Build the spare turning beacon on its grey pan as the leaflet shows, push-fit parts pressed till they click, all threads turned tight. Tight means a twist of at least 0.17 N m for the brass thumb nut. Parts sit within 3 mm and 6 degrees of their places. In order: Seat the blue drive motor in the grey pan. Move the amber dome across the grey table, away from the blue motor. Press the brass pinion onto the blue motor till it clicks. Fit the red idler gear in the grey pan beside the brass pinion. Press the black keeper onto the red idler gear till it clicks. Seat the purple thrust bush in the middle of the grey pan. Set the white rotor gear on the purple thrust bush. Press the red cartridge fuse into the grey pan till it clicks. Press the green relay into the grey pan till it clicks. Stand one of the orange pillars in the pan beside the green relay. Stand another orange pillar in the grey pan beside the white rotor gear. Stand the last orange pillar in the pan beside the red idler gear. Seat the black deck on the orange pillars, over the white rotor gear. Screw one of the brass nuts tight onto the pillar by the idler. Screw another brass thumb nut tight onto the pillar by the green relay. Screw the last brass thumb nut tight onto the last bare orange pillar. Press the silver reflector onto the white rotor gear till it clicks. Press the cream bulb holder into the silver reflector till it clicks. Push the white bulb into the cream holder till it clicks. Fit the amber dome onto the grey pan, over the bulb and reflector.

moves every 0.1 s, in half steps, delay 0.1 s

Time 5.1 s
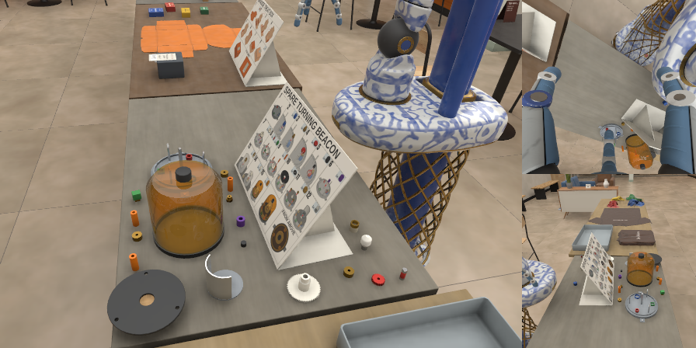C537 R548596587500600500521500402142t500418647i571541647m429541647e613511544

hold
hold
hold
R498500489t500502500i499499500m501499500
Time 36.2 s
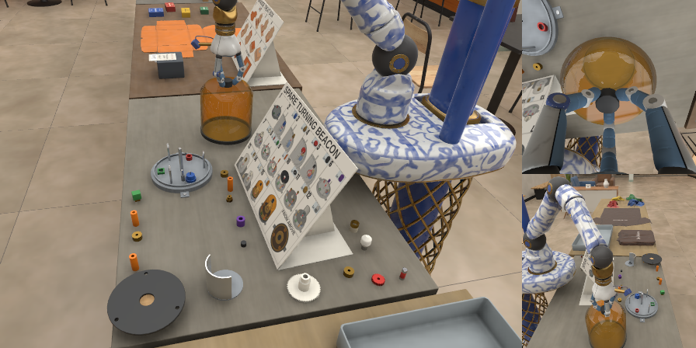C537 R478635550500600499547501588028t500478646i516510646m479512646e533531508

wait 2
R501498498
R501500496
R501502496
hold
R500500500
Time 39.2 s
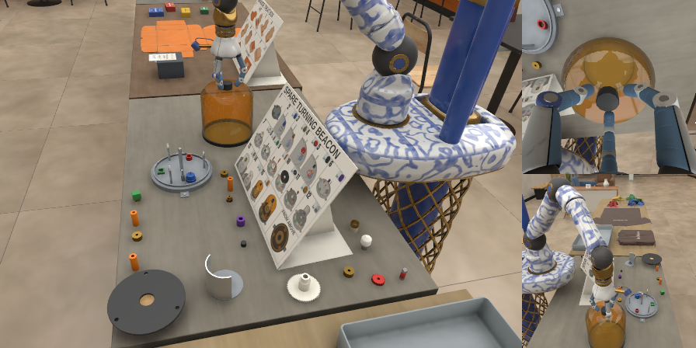C537 R478635550500600499545501589049t500467646i528517646m471517647e534531508

R502442471500496500500
R505446442500488500500
R507466413500480500500
R507494396500476500500
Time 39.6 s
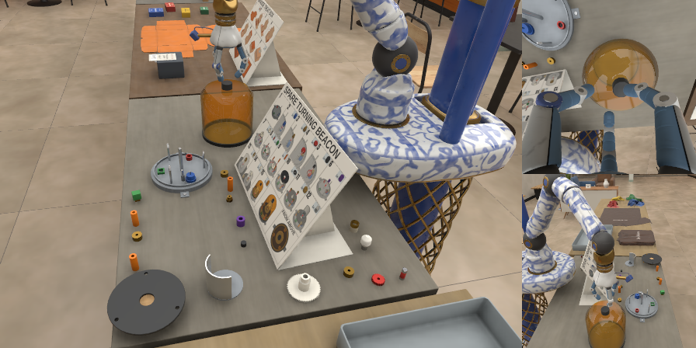C537 R478626541500600500540501592050t500467646i528516646m471517647e539526504

R508514394501474498500
R507528396501476498500
R507536396500476500500
R508538394498476499500
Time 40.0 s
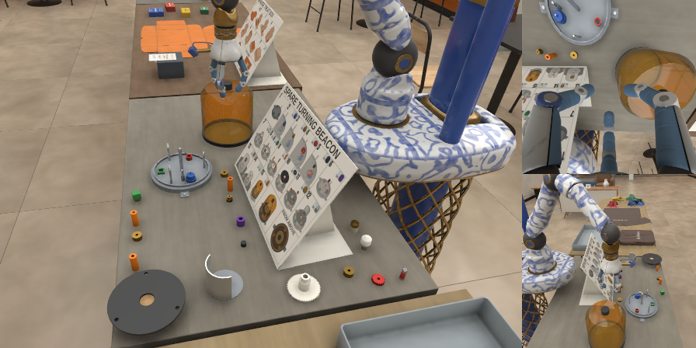C537 R480629518500600501522499597050t500467646i528516646m471517647e544523496

R509538397498476499500
R508540398500476500500
R508540398500476500500
R508542400498476499500
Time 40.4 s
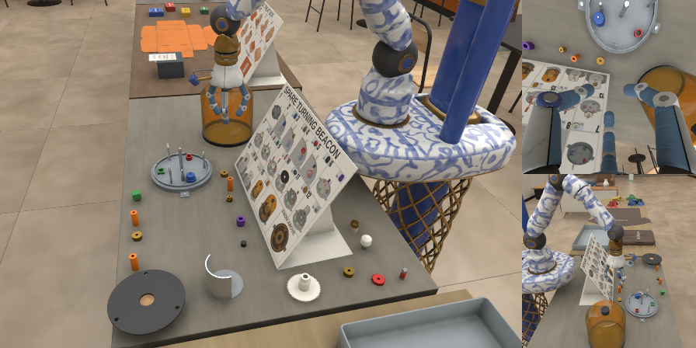C537 R481638495500600501504499600050t500467646i528516646m471517647e544524488

R507546402497478501500
R507556407499478502500
R508564411500480500500
R505574423500482500500
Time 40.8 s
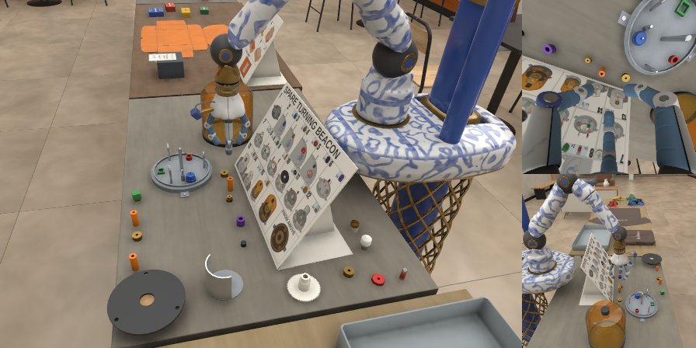C537 R483649474500600501487499599050t500467646i528516646m471517647e541528479

R504582439497486501500
R504578461497490501500
R501562479
R500542494
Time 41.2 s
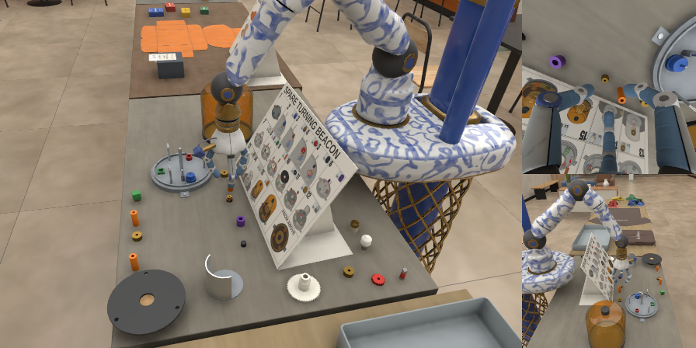C537 R483666463500600500478500597050t500467646i528516646m471517647e533538471

R501524498
R500510500
hold
R499500502
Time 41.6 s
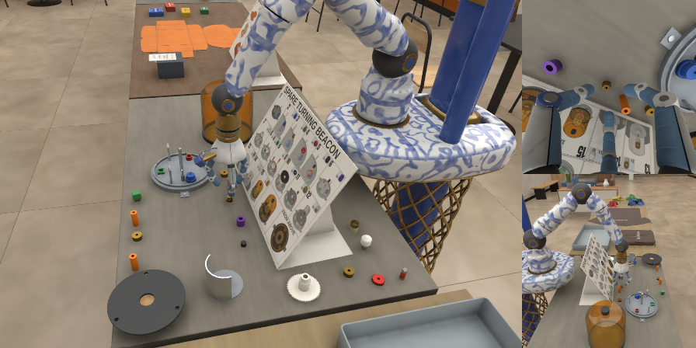C537 R483671462500600500478500598050t500467646i528516646m471517647e530542470

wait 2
R500500500m501499500
R501506498t500505501i495497501m506497500
R500516496t500510501i491495501m509495500
R498530493t500508498i490494497m511494497
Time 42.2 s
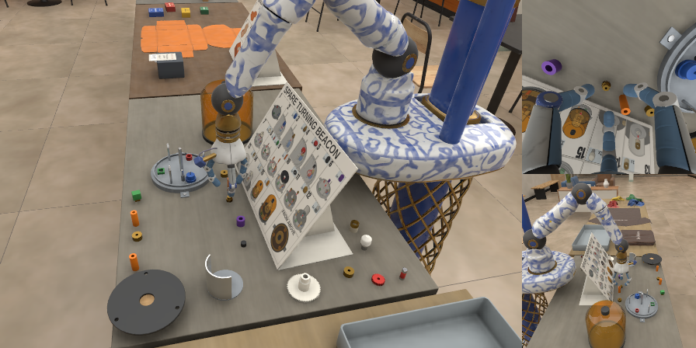C537 R483671462500600500478500598047t500468646i527516647m473516647e530543470

R499538491t500502500i498499500m501499500
R500532496t500502499i497498499m502498499
R501522498t500515495i483490492m516490492
R502510501t500501501i499499501m501500501
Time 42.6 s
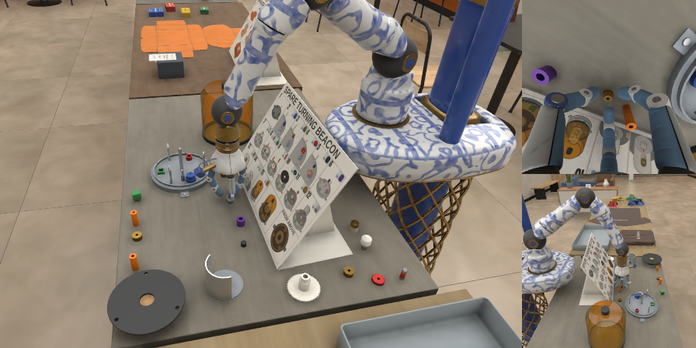C537 R483678460500600500478500598032t500475646i520512646m479512646e527548468

Rt500505498i493496497m507496497
R500500500t500494503i508505504m492505504
hold
Rt500498502i502501503m497502503
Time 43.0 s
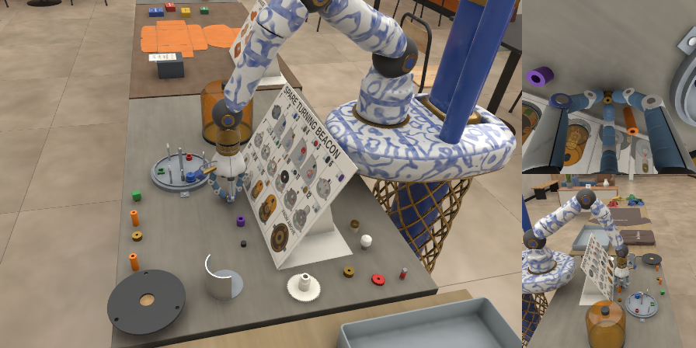C537 R483680460500600500478500598016t500482645i513507644m487508644e526549468

Rt500504500i498498501m502499501
Rt500505500i496497500m504498500
Rt500505500i495497500m504497500
Rt500505500i495498500m504497500
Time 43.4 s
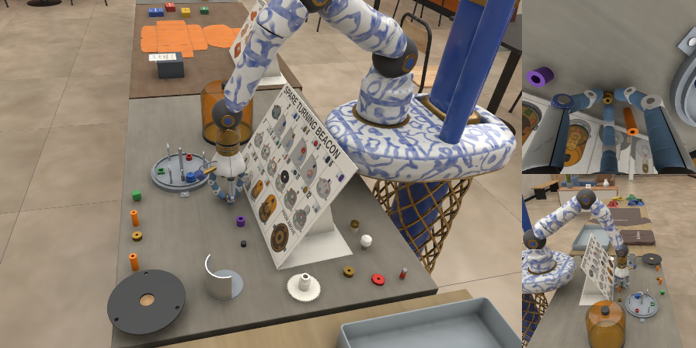C537 R483680460500600500478500598019t500482646i515508647m484509647e526549468

R500500500500502500500t500505500i495498500m504498500
Rt500505500i495497500m505498500
Rt500499500i499499500m505498500
R500500500500502500500t500502498i496497497m504498498
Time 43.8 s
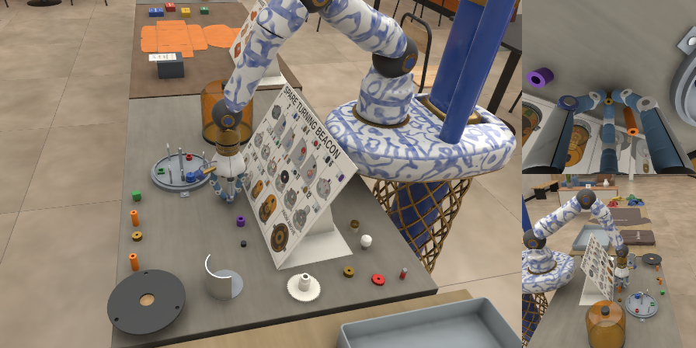C537 R483680460500600500479500598010t500487647i510507648m488507647e526549468

Rt500506496i492495494m507496495
Rt500509496i490494494m508495494
R500500500500502500500t500507497i492496496m506496496
R500498500
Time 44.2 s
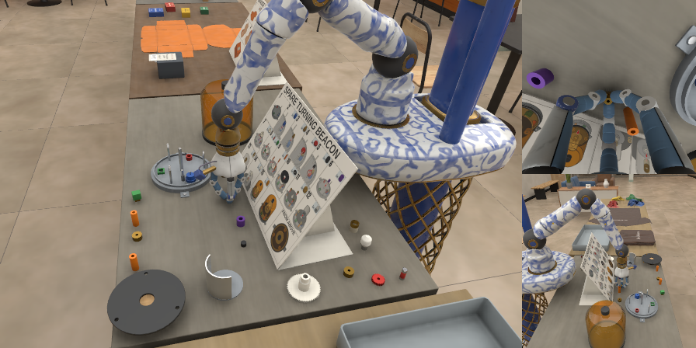C537 R483680460500600500480500598007t500487646i509506646m490506646e526549468

R500486500500498500500
R499472502500494500500i494495496
R497448503
R491428507501500498500
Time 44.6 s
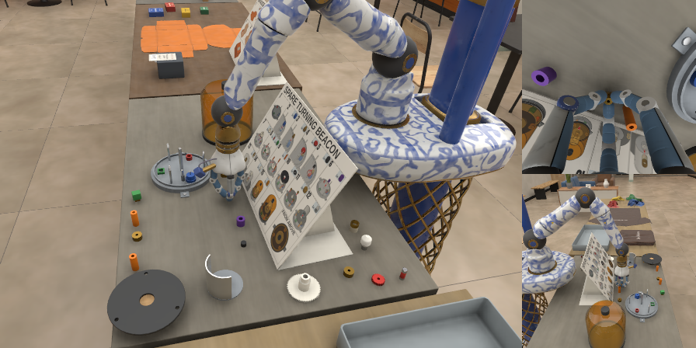C537 R483677460500600500478500598007t500488646i509506646m489506646e528547468

R475418516501506498500
R453420527500512500500i493494496m508496496
R431446540500518500500t500507497i492493495m509495495
R416478552500522500500i493494496m508495496
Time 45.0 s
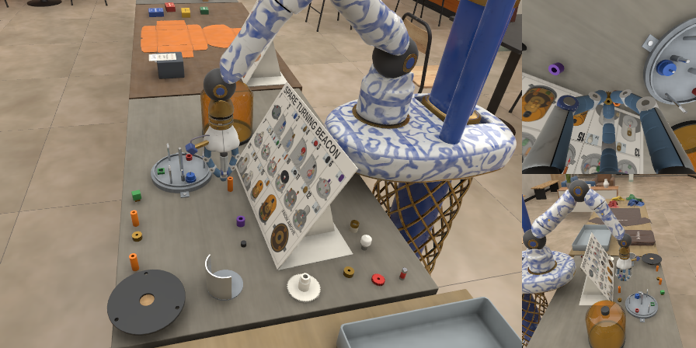C537 R478660464500600500482500598007t500488646i509506646m489506646e533539472

R411502554501522498500i492493495m508495495
R417516550500522500500i493494496m507496496
R441526538499516502500t500508496i491494495m508495495
R463530525501510503500t500509496i490493494m509494495
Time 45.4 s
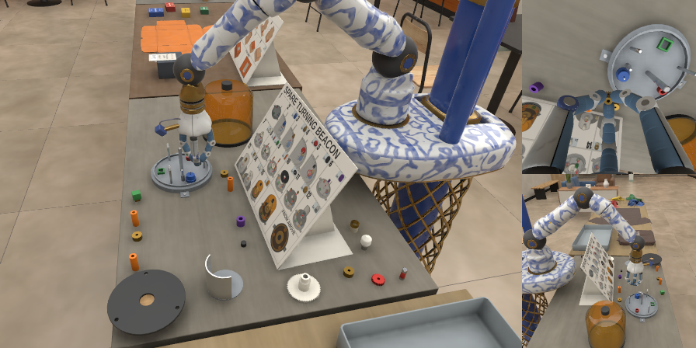C537 R460659475501600500499500600007t500487646i509505646m490506646e524547476

R482524513
R495516502t500506497i494495496m505496497
hold
R500502500
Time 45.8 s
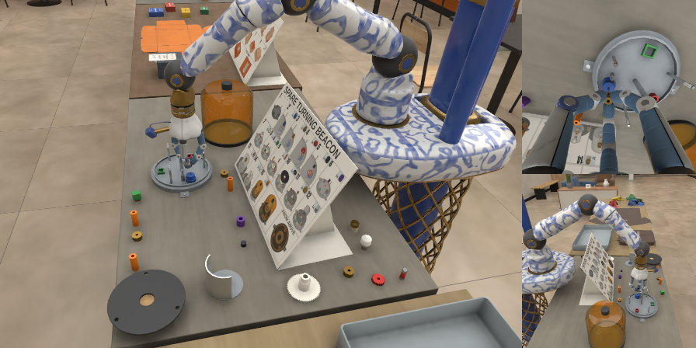C537 R455664478500600500503500600007t500488646i509505646m489505646e519553477

hold
hold
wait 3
R502502501
R502506501
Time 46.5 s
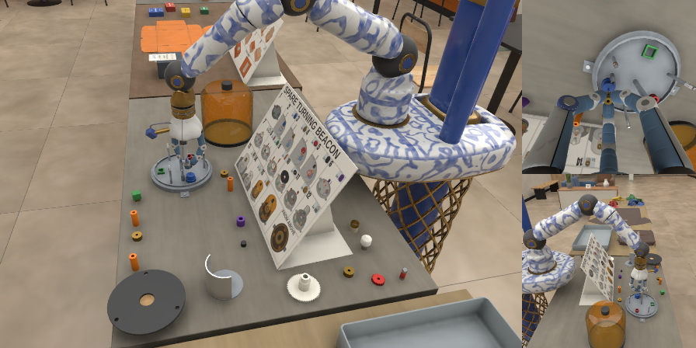C537 R455664478500600500503500600007t500487646i509505646m489505646e519553477

R502508501
R501508503
R503510503
R502510501
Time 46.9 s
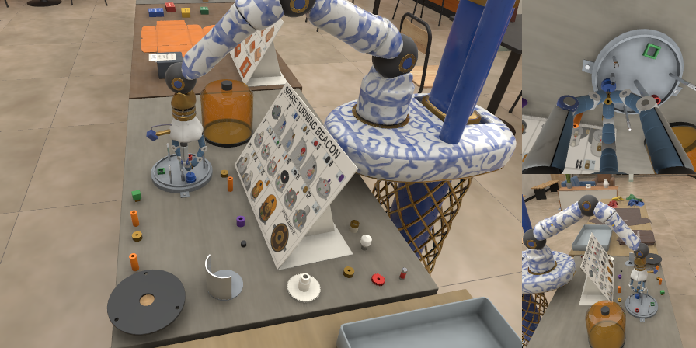C537 R455666479500600500503500600007t500487646i509505646m489505646e519554477

R500508500
R500504500
R500504500
R500504500
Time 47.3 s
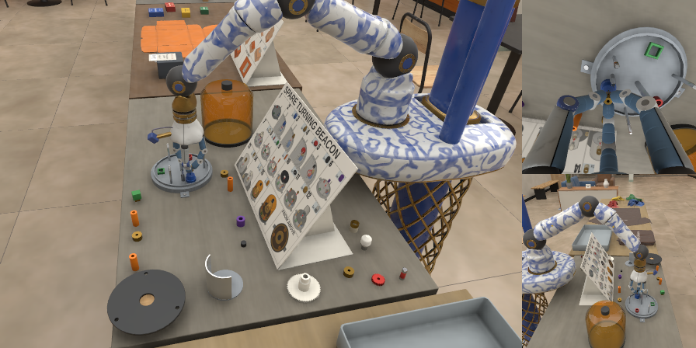C537 R455668479500600500503500600007t500487646i509505646m489505646e519554477

R500504500t500507497i495494497
R500504500
R500504500
R500504500
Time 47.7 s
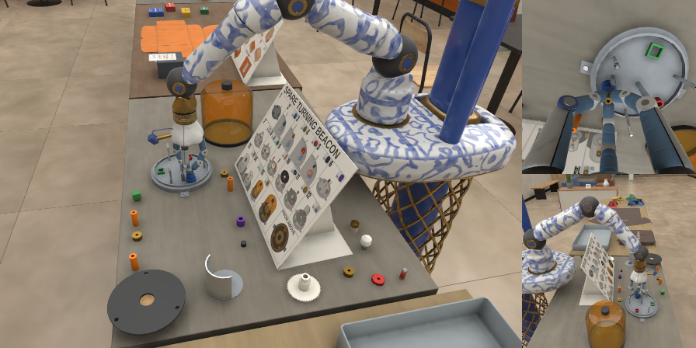C537 R455669479500600500503500600008t500487646i510505647m489505646e518555477

hold
hold
hold
R502502501t500509495i490493494m508494495
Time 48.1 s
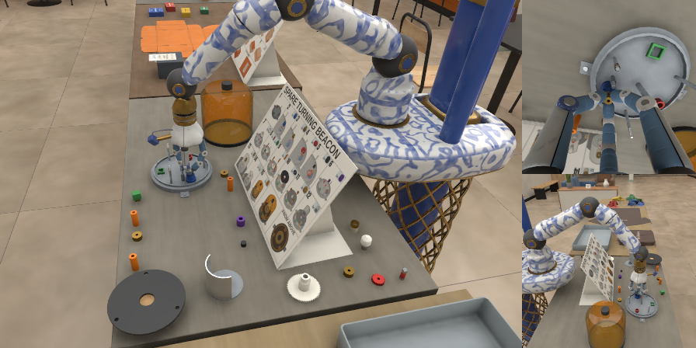C537 R455669479500600500503500600008t500487646i510505647m489505646e518555477

R500504500t500510495m509494495
R500506500
R500506500
R500506500
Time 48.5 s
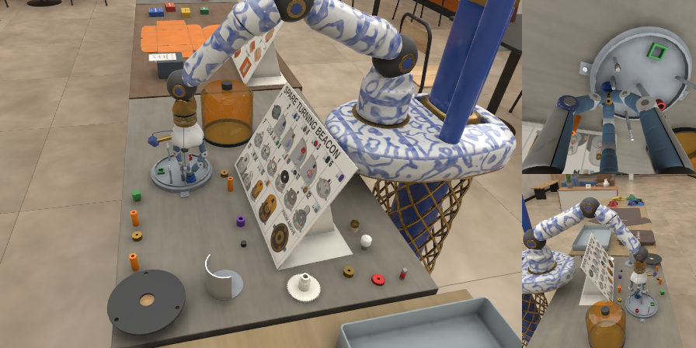C537 R455671479500600500503500600007t500488646i510505646m489505646e518556477

R500504500
R500506500i490492493m510494494
R500508500t500511494i488491492m511493493
R502508501t500513494i487491492m513492492
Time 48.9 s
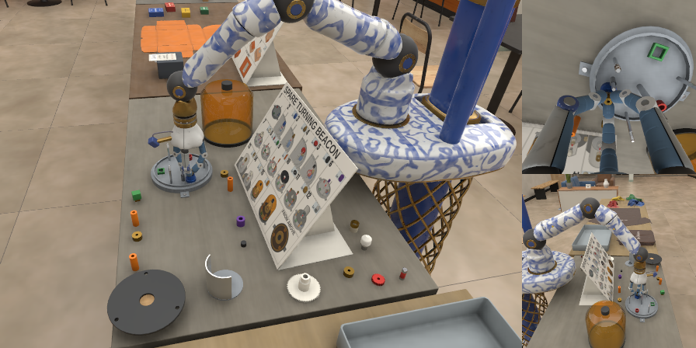C537 R455671479500600500503500600006t500488646i509505646m489505646e517557477

R502510501t500513493i487490491m514491491
R500514500
Rm513491492
R502516501
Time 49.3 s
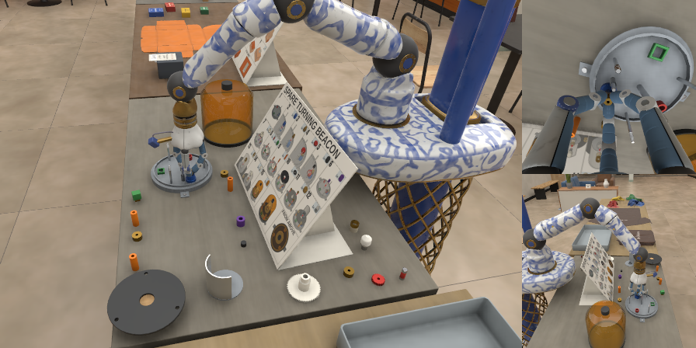C537 R455671479500600500503500600006t500488646i509505645m490505645e517557477

R502518501
R502520501t500512494i485491490m515492491
R502522501
hold
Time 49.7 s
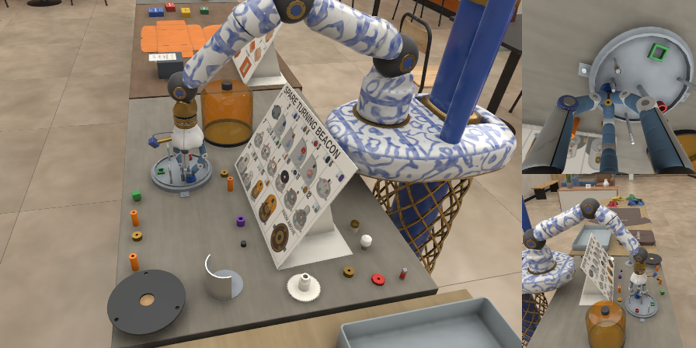C537 R455672479499600500503500600006t500488645i508505645m490506645e517557477

R500502500
hold
R500504500
hold
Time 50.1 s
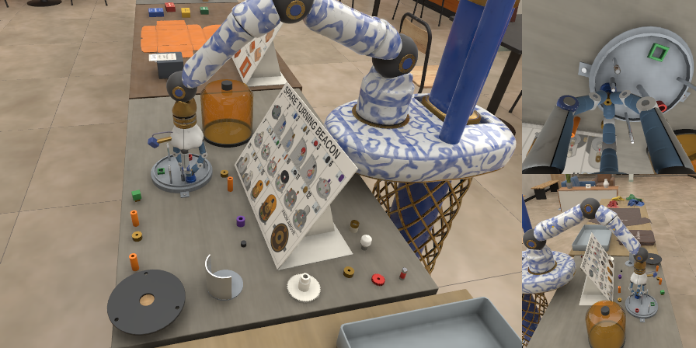C537 R455671479500600500503500600006t500488646i508505645m490506645e517557477

hold
hold
R500500500
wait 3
R500502500t500509496i489493494m511493494
R502504501t500503499i496498498m504498498
Rt500499500i501500500m499500500
R502504501500498500500t500499500i501500500m499501500
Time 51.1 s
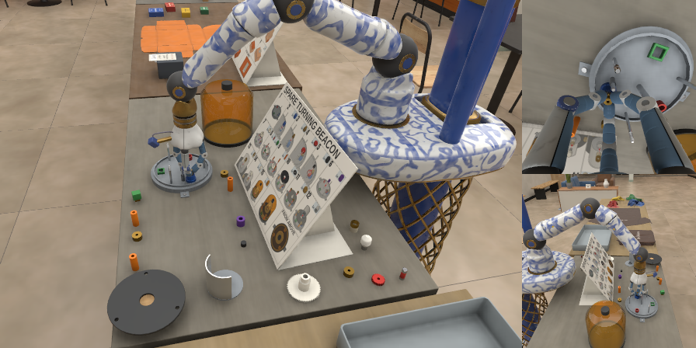C537 R455671479500600500503500600007t500488646i508506645m490506645e517557477

Rt500498500i501501500m499501500
R500502500t500498500i501501500m498501500
R500492500
R500476500501502498500i501501499
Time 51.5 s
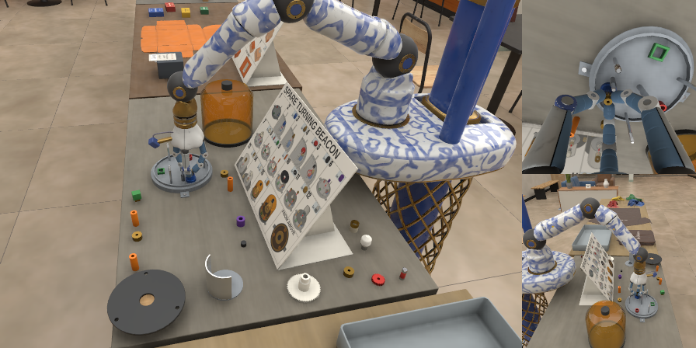C537 R455671479500600500502500600011t500485646i510507646m488507646e517557477

R500454500
R500440500500502500500t500499500i503501500
R500446500i504501501m499501500
R500464500t500498501i503501502m498501501
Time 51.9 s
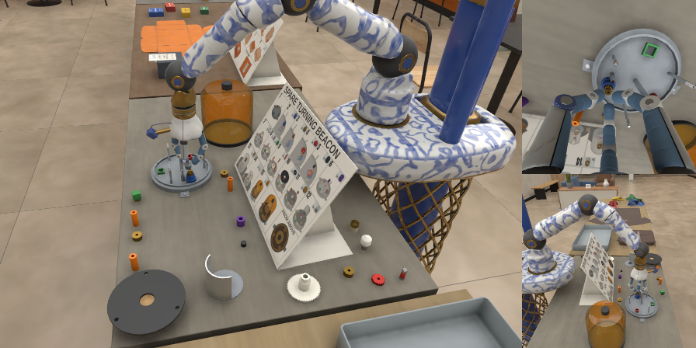C537 R455663479500600501503499600013t500484646i511508645m487508646e520552477

R500484500
Rt500499500i501500501
Ri501500500
hold
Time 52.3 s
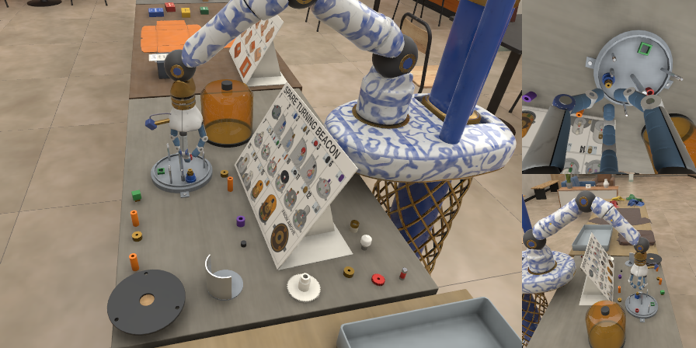C537 R455658479500600501504499600018t500483646i515508647m485509647e522549478

hold
Rt500491503i508505503m492505503
Rt500470507i526515506m474515506
Rt500452504i544525503m456525503
Rt500448497i546527497m454526497
Rt500465494i532519494m468519494
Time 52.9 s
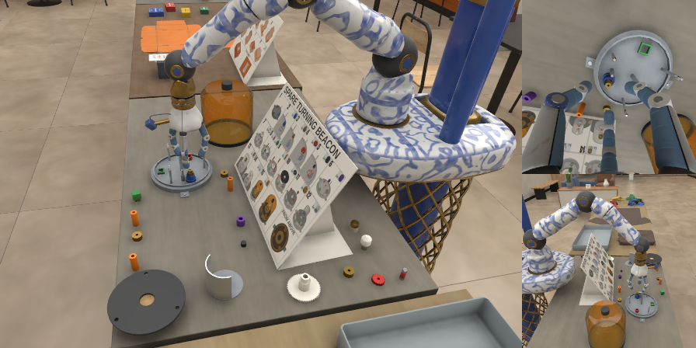C537 R455658479500600501504499600075t500453653i539522653m461522653e522549478

Rt500483495
hold
hold
R500488500t500505500i499499500m501499500
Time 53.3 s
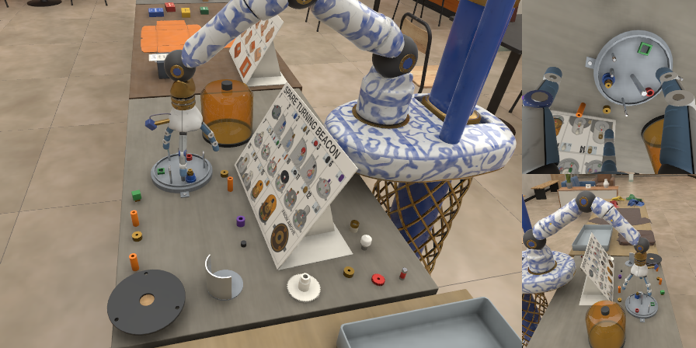C537 R455658479500600501504499600142t500418647i570541647m430541647e522549478

R500472500t500513500i493496500m506496500
R500446500i490494500m509494500
R500422500t500509499i491495499m509495499
R500404500t500505499i492495499m508495499
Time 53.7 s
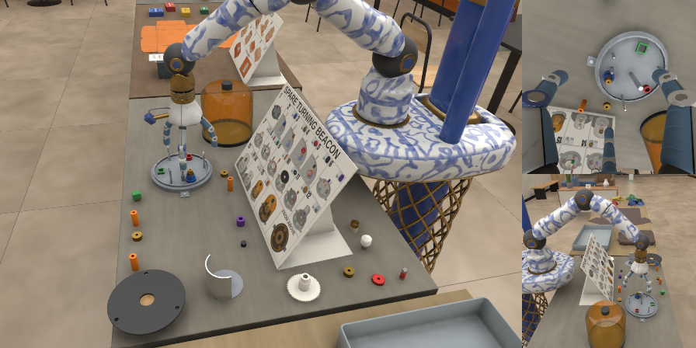C537 R455652479500600501504499600129t500430647i563537647m436537647e524546478

R506398496498496499500t500504499i491495499m509495499
R524404481499480497500t500504500i490494500m510494500
R547416466501464498500t500506500i489494500m510494500
R568440451500450500500t500508500i489494500m511494500
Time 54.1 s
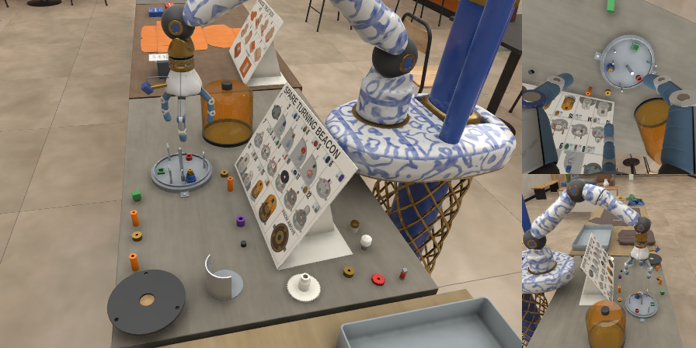C537 R459629476500600500494500600104t500437646i551529646m449529647e535533479

R582462441500440500500t500508500i489494500m510494500
R588476437501434498500t500508500i490494496m510494497
R590480436501432498500t500508500i490494492m510494493
R590480436499434497500t500508500i489494488m510494489
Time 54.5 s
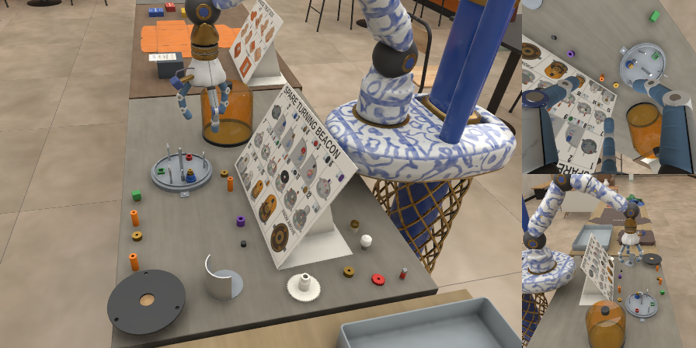C537 R473621465499600500457499590081t500446646i539523646m460523646e546525480

R589480435499434497500t500509499i490494490m511494489
R589480435501434498500t500511493i496498494m509495493
R589480435501434498500t500512490i497498498m504498497
R590480436499434497500t500512488i497498499m503498499
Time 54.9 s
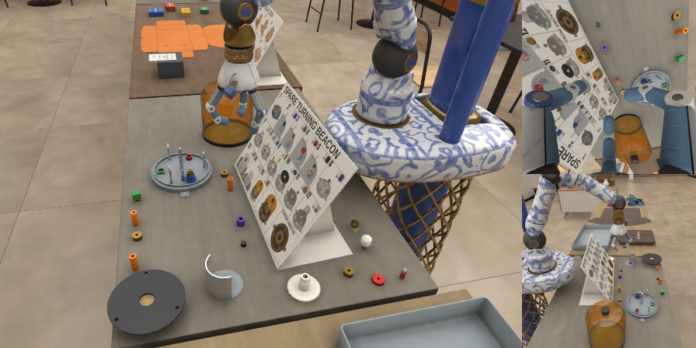C537 R492617451499600500419499558053t500458644i527516633m474515634e559518481

R588480437499434497500t500510494i499499499
R588480437499434497500t500502502i496497498m505497498
R589480435501434498500t500495504i499499500m501500500
R589480435501434498500t500499498
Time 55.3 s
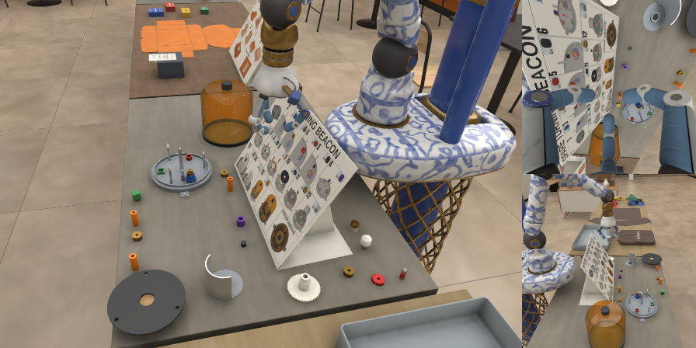C537 R512613437500600500401500512040t500470635i524514632m477513632e568514483

R588480437499434497500t500503495m498501501
R588480437499434497500t500505496
R588480437499434497500
R588480437498436499500t500502500
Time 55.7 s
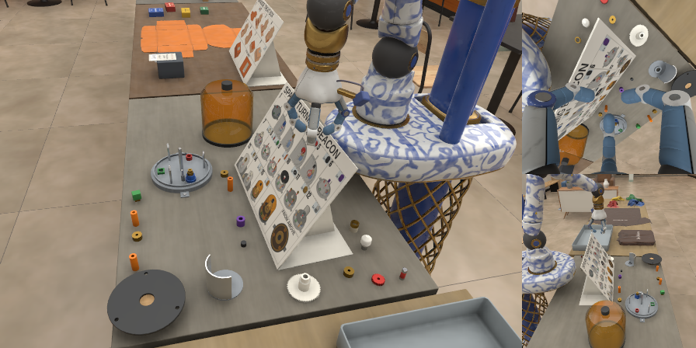C537 R531608423500600501407500463040t500470633i524514632m477514633e574513483

R588480437498436499500
R588480437499434497500t500501500
R588482437501434498500
R588486437499434497500
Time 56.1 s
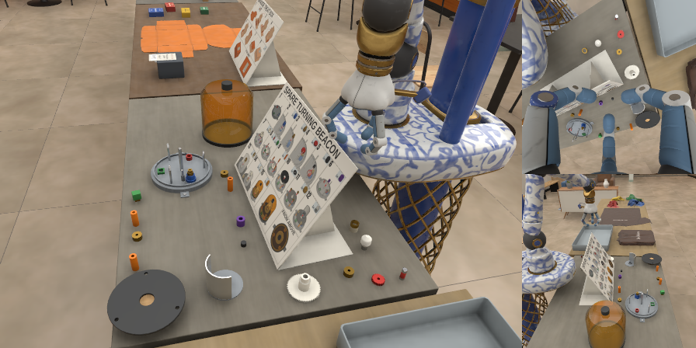C537 R550604409500600501436500423039t500472633i524514632m476514633e577513480

R585496438499436497500
R568530449498448499500
R550566463498464499500
R526592482498480499500
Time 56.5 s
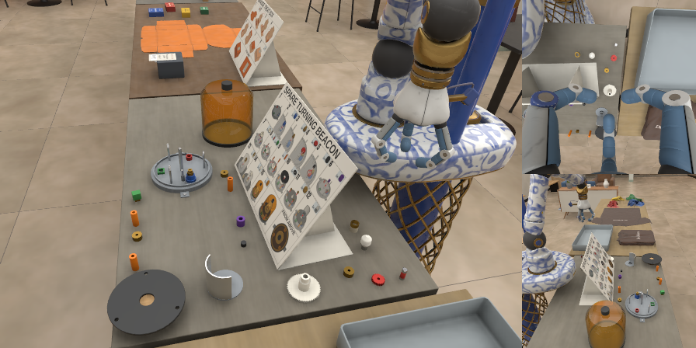C537 R567605396500600501476501403039t500472633i524514632m476514633e576516472

R508606496
R499610502
R499610502
R499608502
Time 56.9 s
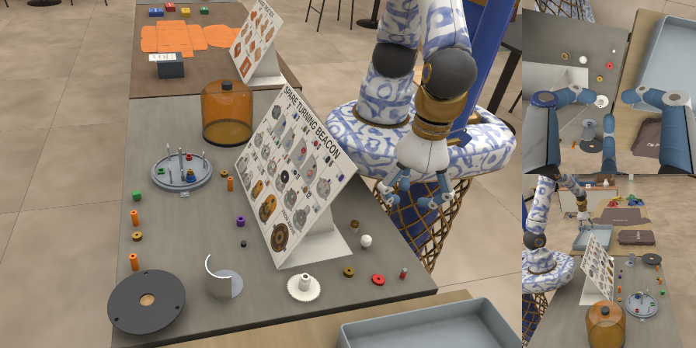C537 R571627394500600501486501401039t500472633i524514632m476514633e573521462

R499608502
R499608502
R499608502
R499606502
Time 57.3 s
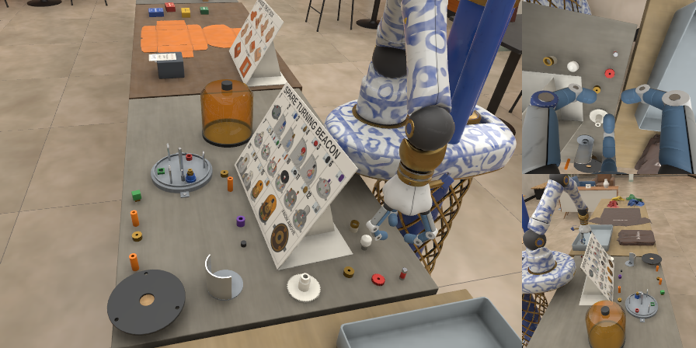C537 R571653394500600501485501401039t500472633i524514632m476514633e569533447

R499600502
R499580502
R499558502
R500534500
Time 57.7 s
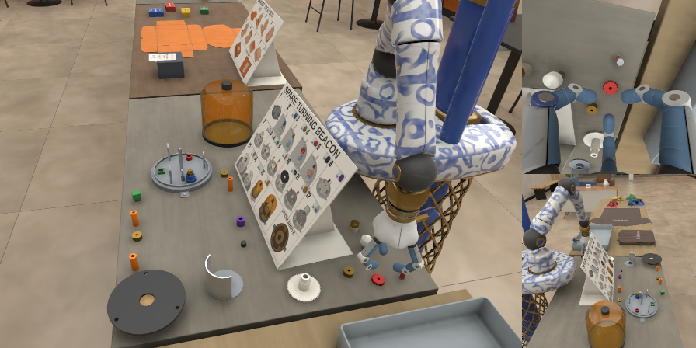C537 R571672394500600501485501401039t500472633i524514632m476514633e568541438

R500518500
hold
hold
hold
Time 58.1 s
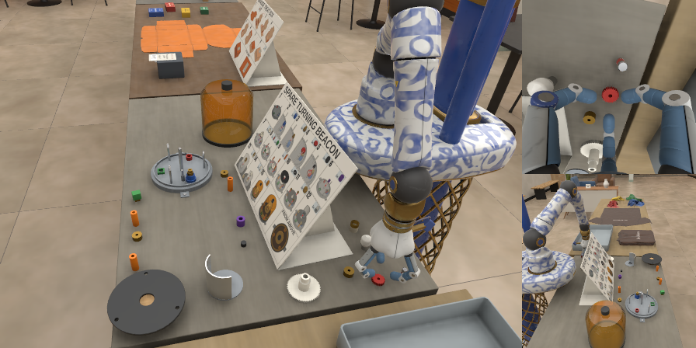C537 R571677394500600500485500401039t500472633i524514632m476514633e568545436

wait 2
R500502500
R501506498
R499510497
R499510497
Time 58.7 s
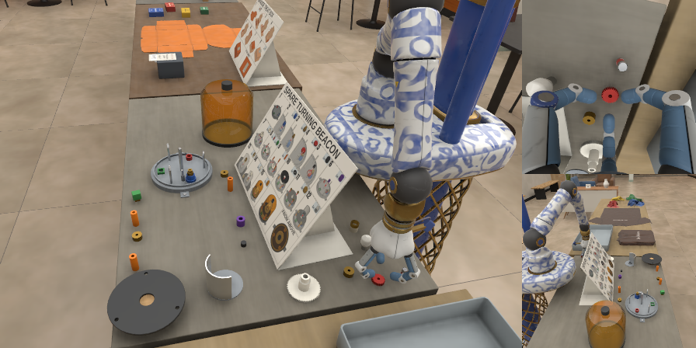C537 R571678394500600500485500401039t500472633i524514632m476514633e568546435

R499510497
R500512500
R500512500
R500510500
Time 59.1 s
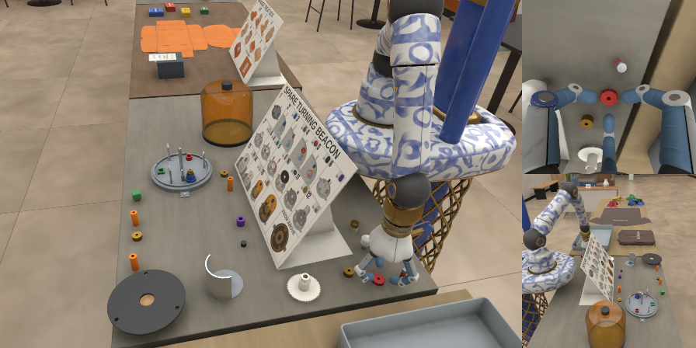C537 R571680393500600500485500401039t500472633i524514632m476514633e568547434

R500510500
R500512500
R500510500
R500506500
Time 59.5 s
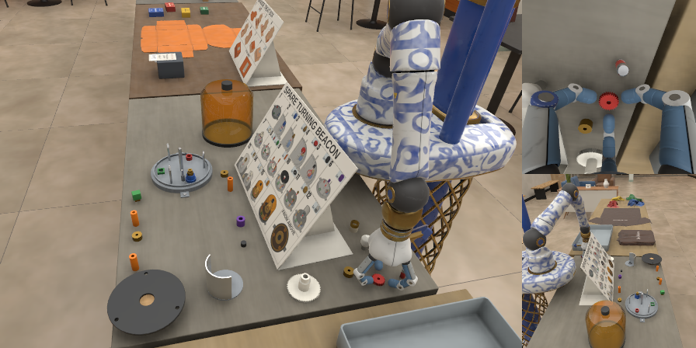C537 R571683393500600500485500401039t500472633i524514632m476514633e568549432

R500504500
hold
R500502500
R499504502
